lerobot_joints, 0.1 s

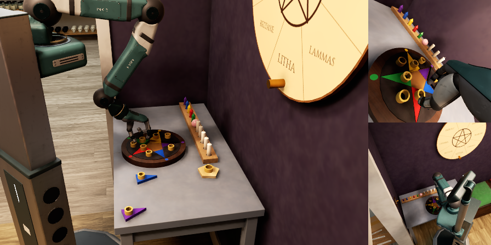R joints 35 87 130 -80 -7, 303 -155 77, 4 -12 -99, 87 -48 9, 23, tips 15 20 124, 15 73 125, 6 43 74. Torso joints 895. Base. Camera -519 -1062 782, 68 57 -46, 64 -77 1
{"j1.pos": 34.6, "j2.pos": 87.1, "j3.pos": 130.2, "j4.pos": -80.0, "j5.pos": -7.4, "grip.pos": 24, "thumb_x.pos": 14.6, "thumb_y.pos": 20.2, "thumb_z.pos": 124.2, "index_x.pos": 15.2, "index_y.pos": 73.4, "index_z.pos": 125.4, "middle_x.pos": 5.9, "middle_y.pos": 43.2, "middle_z.pos": 73.7, "t1.pos": 895.1, "forward.pos": 0.0, "left.pos": 0.0, "turn_left.pos": 0.0}

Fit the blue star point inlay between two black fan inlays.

{"j1.pos": 41.8, "j2.pos": 88.8, "j3.pos": 130.3, "j4.pos": -82.9, "j5.pos": 1.8, "grip.pos": 24, "thumb_x.pos": 14.8, "thumb_y.pos": 20.0, "thumb_z.pos": 124.2, "index_x.pos": 14.7, "index_y.pos": 73.3, "index_z.pos": 125.4, "middle_x.pos": 5.8, "middle_y.pos": 43.2, "middle_z.pos": 73.9, "t1.pos": 895.2, "forward.pos": -0.3, "left.pos": 0.0, "turn_left.pos": 0.0}
